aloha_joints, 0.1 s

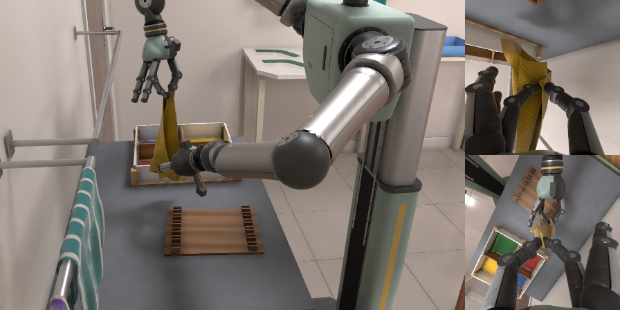R joints 121 23 -109 92 -71 41 127, 521 -58 367, -16 23 -96, 82 57 1, 0, tips 0 -9 145, 23 89 140, 0 5 148, -23 89 140. L joints 71 48 -108 117 2 -18 -20, 527 -13 172, 48 -75 -46, 85 53 0, 0, tips 0 12 146, 23 -78 145, 0 -6 148, -23 -79 145. Torso joints 799. Base. Camera 552 1204 800, -15 -89 -44, -99 15 3
[1.240, 0.841, -1.883, 2.046, 0.028, -0.316, -0.355, 0.00, 0.000, 0.012, 0.146, 0.023, -0.078, 0.145, 0.000, -0.006, 0.148, -0.023, -0.079, 0.145, 2.116, 0.409, -1.911, 1.611, -1.248, 0.720, 2.219, 0.00, 0.000, -0.009, 0.145, 0.023, 0.089, 0.140, 0.000, 0.005, 0.148, -0.023, 0.089, 0.140, 0.799, 0.000, 0.000, 0.000]

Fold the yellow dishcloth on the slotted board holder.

[1.240, 0.841, -1.883, 2.046, 0.028, -0.316, -0.355, 0.00, 0.000, -0.001, 0.141, 0.023, -0.078, 0.145, 0.000, 0.012, 0.140, -0.023, -0.079, 0.145, 2.116, 0.409, -1.911, 1.611, -1.248, 0.720, 2.219, 0.00, 0.000, 0.002, 0.141, 0.023, 0.089, 0.140, 0.000, -0.012, 0.140, -0.023, 0.089, 0.140, 0.799, 0.000, 0.000, 0.000]
